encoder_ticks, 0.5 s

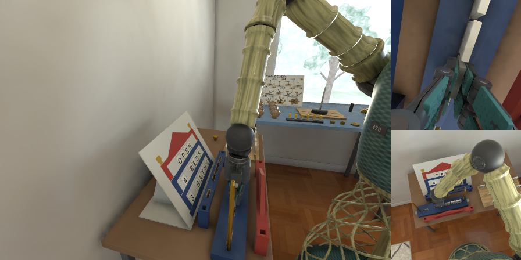R joints 127 -6 29 112 -50 -27 -12, 608 57 43, 0 -1 -100, -99 16 0, 7. Torso joints 614. Camera 671 581 515, 13 -91 -39, -99 -13 -2
3495,1981,2382,3321,1485,1743,1916,7,614

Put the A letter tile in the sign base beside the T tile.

3495,1982,2382,3321,1485,1744,1916,30,614
